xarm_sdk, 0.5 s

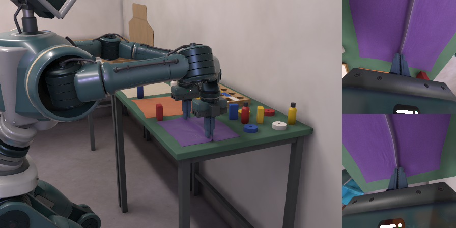R 540 -141 801, 0 0 -100, 99 -17 0, 2. L 575 46 802, 1 0 -100, -99 16 -1, 2. Base. Camera -200 -1088 1305, 50 80 -34, 85 -53 -1
right.set_servo_cartesian([539.5, -141.3, 801.1, 179.8, -0.2, 80.1])
right.set_gripper_position(17)
left.set_servo_cartesian([574.6, 45.9, 801.9, -179.6, 0.3, -99.2])
left.set_gripper_position(16)
base.move(0.0, 0.0, 0.0)

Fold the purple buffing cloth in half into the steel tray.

right.set_servo_cartesian([540.2, -140.3, 857.1, 179.8, -0.3, 80.0])
right.set_gripper_position(0)
left.set_servo_cartesian([574.9, 45.6, 857.6, -179.7, 0.5, -99.2])
left.set_gripper_position(0)
